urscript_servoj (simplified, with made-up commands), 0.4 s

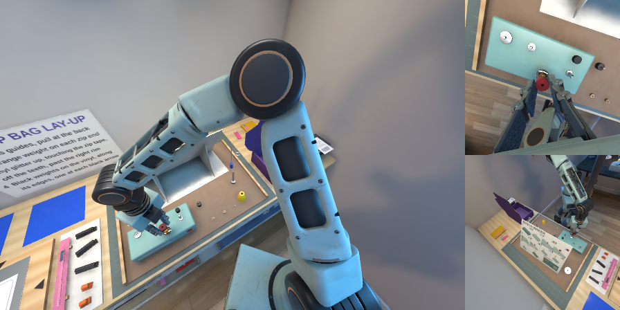R joints -36 43 61 112 -47 54 -142, 82 444 957, 0 0 -100, 99 -12 0, 25. Torso joints 392. Base. Camera -6 158 1526, 63 19 -75, 29 -96 0
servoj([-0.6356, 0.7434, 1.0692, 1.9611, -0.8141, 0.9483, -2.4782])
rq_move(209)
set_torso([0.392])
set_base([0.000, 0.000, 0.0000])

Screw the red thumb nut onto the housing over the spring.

servoj([-0.6460, 0.7550, 1.0532, 1.9636, -0.8289, 0.9347, -2.4691])
rq_move(229)
